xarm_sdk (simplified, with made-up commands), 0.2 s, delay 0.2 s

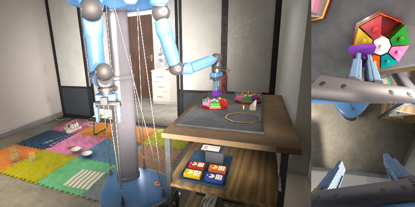R 405 -272 949, 0 0 -100, 60 80 0, 94. L 204 621 943, 0 0 -100, 22 -98 0, 13. Base. Camera 1385 -583 1268, -84 49 -25, 51 86 -5
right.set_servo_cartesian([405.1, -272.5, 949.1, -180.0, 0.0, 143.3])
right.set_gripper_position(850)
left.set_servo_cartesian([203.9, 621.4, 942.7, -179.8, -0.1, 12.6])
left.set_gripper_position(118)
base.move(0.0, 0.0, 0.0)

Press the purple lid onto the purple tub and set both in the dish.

right.set_servo_cartesian([404.8, -272.3, 949.2, -180.0, 0.0, 143.3])
left.set_servo_cartesian([282.4, 582.0, 943.1, -179.8, -0.4, -9.9])
left.set_gripper_position(2)
base.move(0.0, -0.1, 0.0)
